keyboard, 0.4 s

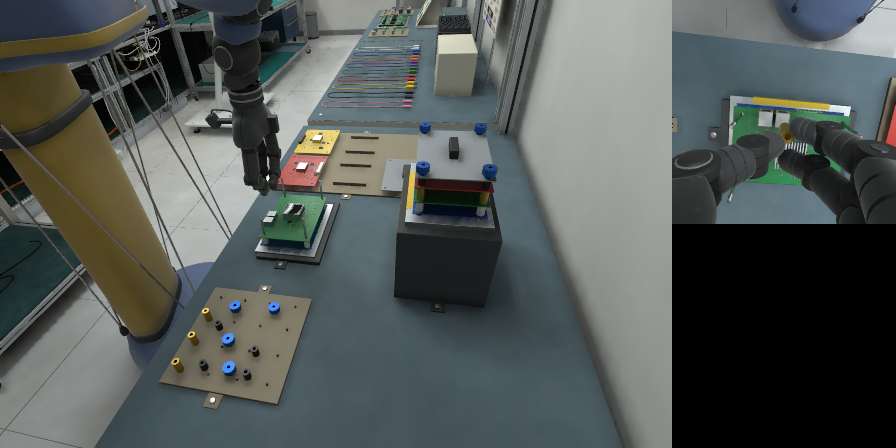R -179 405 658, -3 100 6, 17 -6 98, 0, tips 0 -11 176, 15 14 179, -15 6 176. Base. Camera 538, -4 62 78, 100 7 0

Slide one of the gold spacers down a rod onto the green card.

> d27 w70 i1 index 0 -1 -1
